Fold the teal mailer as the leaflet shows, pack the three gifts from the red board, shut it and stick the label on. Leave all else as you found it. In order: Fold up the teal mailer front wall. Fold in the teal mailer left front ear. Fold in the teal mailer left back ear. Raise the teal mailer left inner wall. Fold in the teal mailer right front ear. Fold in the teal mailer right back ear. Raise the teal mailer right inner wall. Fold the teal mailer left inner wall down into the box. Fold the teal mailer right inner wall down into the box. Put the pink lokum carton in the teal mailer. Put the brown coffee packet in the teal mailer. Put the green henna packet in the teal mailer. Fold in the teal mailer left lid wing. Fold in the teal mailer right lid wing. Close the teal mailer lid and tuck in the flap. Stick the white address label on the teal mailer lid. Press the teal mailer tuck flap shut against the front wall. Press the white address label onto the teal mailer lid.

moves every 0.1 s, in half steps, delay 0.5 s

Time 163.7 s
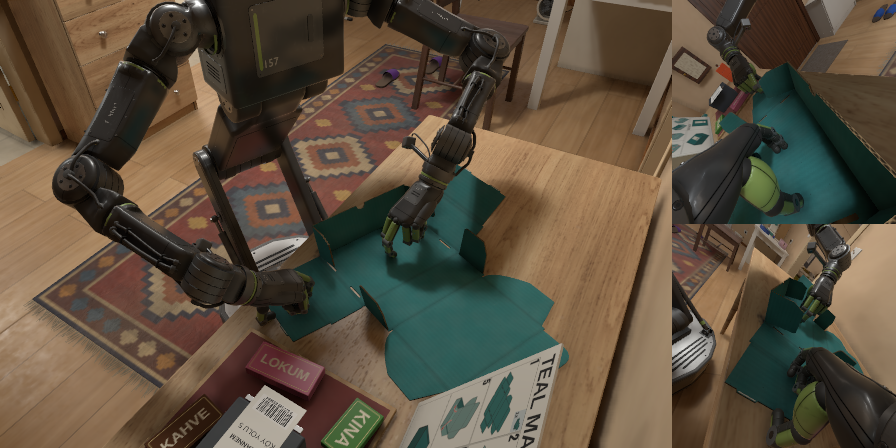C542 R472689403514599508584484552032t517514607i516577607m506544574r490540566l479539560e387631430 L532685444506600493580500560067t514494624i523413625m507411625r490460565l479461558e579619529

R514494516513498483500
R513492516513498483500t499507497
R513494516t499507497 Lr500500501
Rt500505498
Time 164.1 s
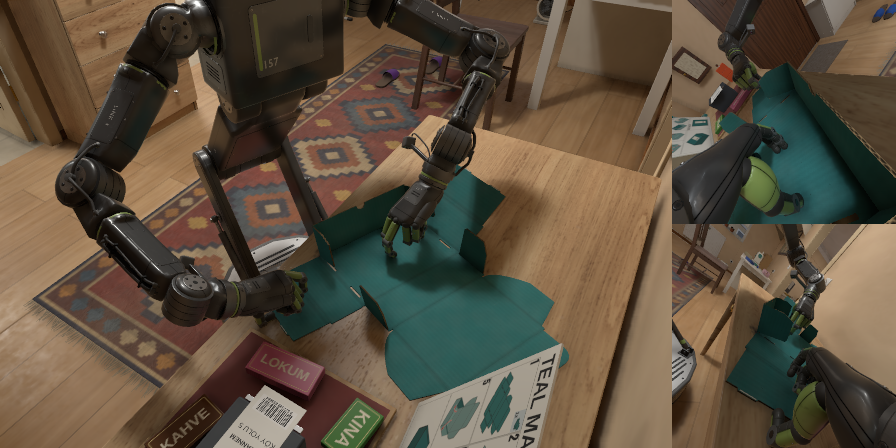C542 R472686403533592519579462549031t516514607i516577607m506544574r490540566l479539560e387633432 L532685444506600493580500560067t514494624i523413625m507411625r490460564l479461558e579619529

hold
R511500513
Rt501502499
R511492513500500500500t501501500
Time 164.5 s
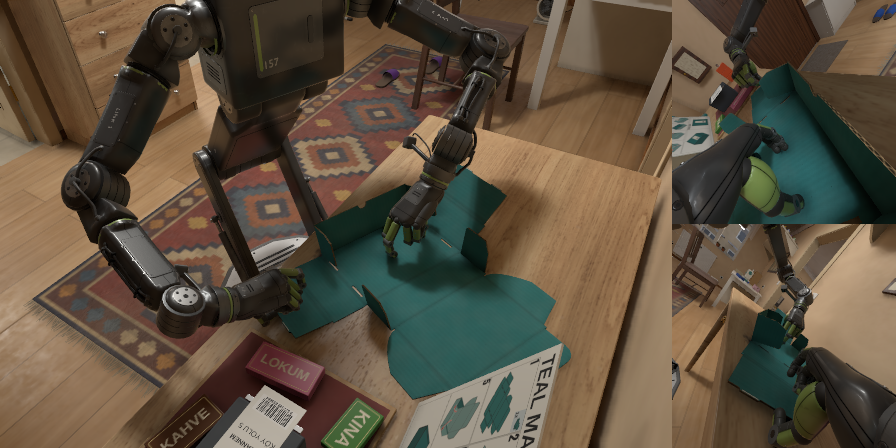C542 R472684404543587526574450546029t515516607i516577607m506544574r490540566l479539560e388636434 L533685444505600493580500560067t515495624i523416624m507411625r490460565l479461558e579619529

R515484514500500502500t502501500
R515480514499500504500t502500500
R517478515497498503500
R520470518500498500500
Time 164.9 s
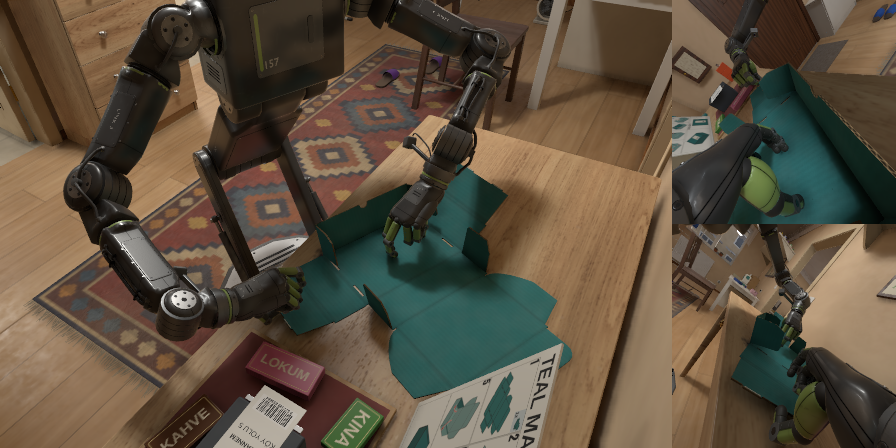C542 R473684404544585528572448545027t515519606i516577607m506544574r490540566l479539560e388636434 L533685444506600493580500560066t515495624i523418624m507411625r490460565l479461559e579619529

R526464521506500493500t501501500
R534470527506500491500
R539484533504500493500
R544500536502500499500t501500500e537514491
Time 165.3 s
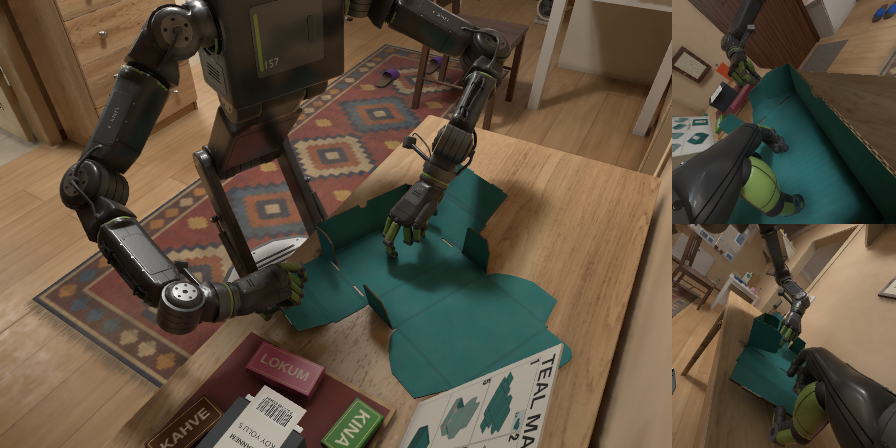C542 R474681405542587526574450545028t515518606i516577607m506544574r490540566l479539560e387635433 L533685444506600493580500560066t515495624i523418624m507411625r490460565l479461559e579619529

R542506529500500502500e540510488
R540496529497500503500
R540482531497500503500t499500500
R538472528497500503500
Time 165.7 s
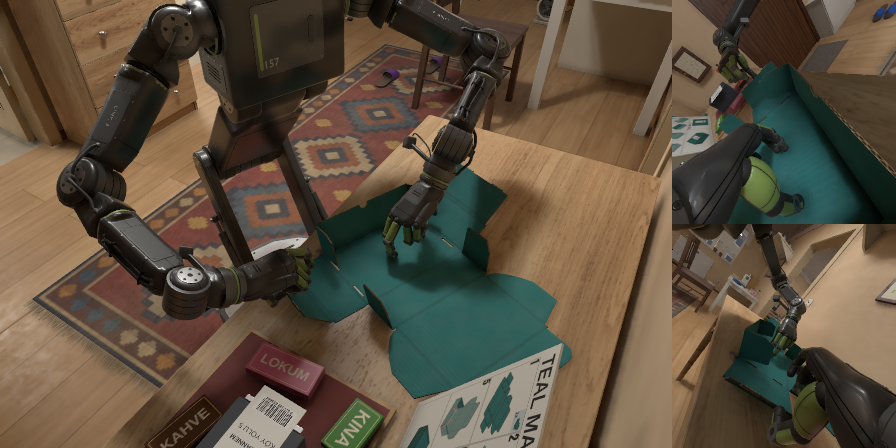C542 R478674407544585527572448545028t516518606i516577607m506544574r490540566l479539560e387634433 L533685444506600493580500560066t515495624i523418624m507411625r490460565l479461559e579619529

R538470528497500503500t499500500
R538470528497502503500t499500500
R540472529497502503500t499500500
R540474529499500504500t499500500
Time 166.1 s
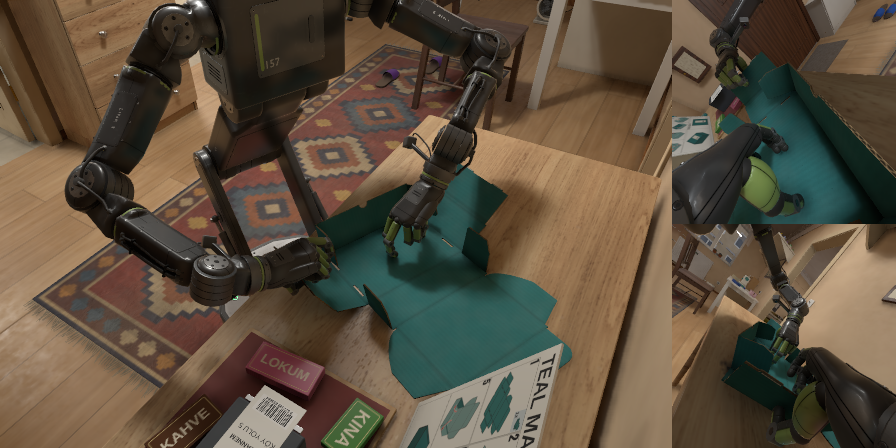C542 R487674414543586528573449546028t517517607i516577607m506544574r490540566l479539560e390635432 L533685444506600493580500560066t515495624i523417624m507411625r490460565l479461559e579619529

R540476529500500502500l501499500
R526484519
R507488506498502500500
R480490489t499504498l500499499
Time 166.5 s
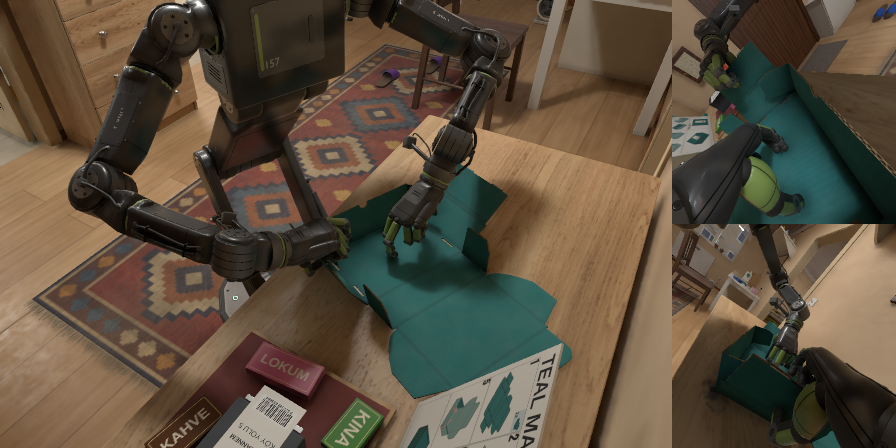C542 R495667419541588525574452547029t516516607i516577607m506544574r490540566l479540560e392634430 L533685444506600493580500560066t515495624i523417624m507411625r490460565l479461559e579619529

R459486475t499505497l500499499e494484492
R448482468e490480491
R451476467t500503498e492482490
R454472472l500501500
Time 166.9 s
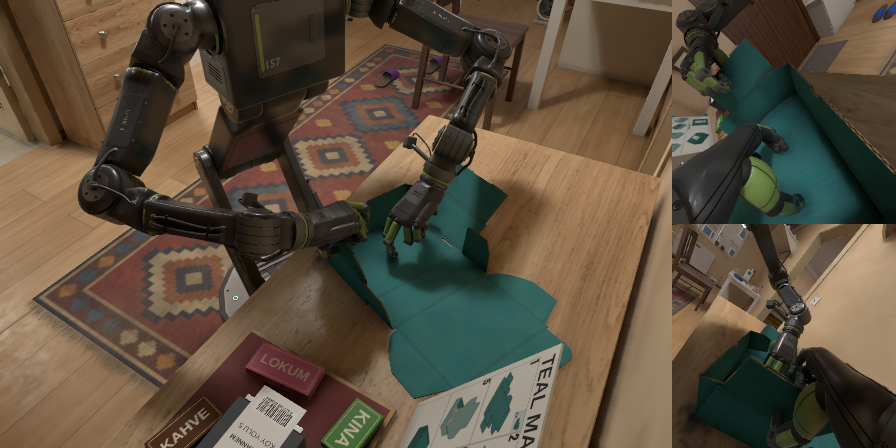C542 R503663424538589525575454547032t516513608i516577607m506544574r490540566l479539561e397634428 L533685444505600493580500560066t515495624i523417624m507411625r490460565l479461559e579619529

R459466475
R475476485t500499500
R491492496t500498501
hold
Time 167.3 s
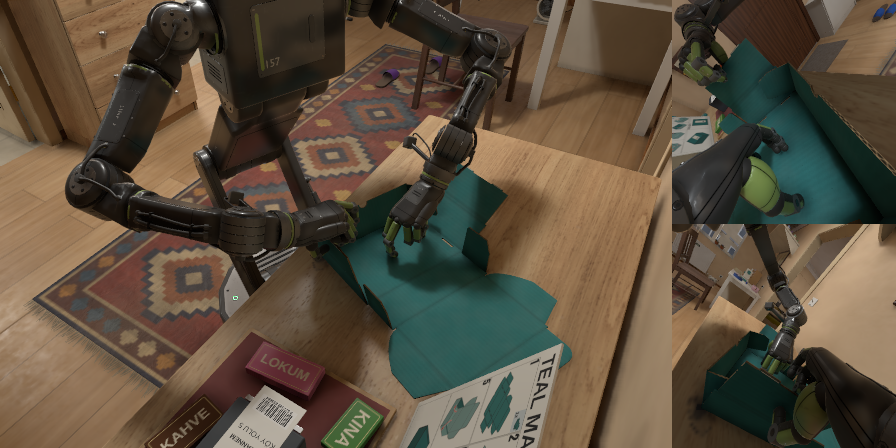C542 R496660420539589524575454547028t515518606i516577607m506544574r490540566l479538560e392630428 L533685444506600493580500560066t515495624i523417624m507411625r490460565l479461559e579619529

Rt500498501
hold
hold
Ri500501502
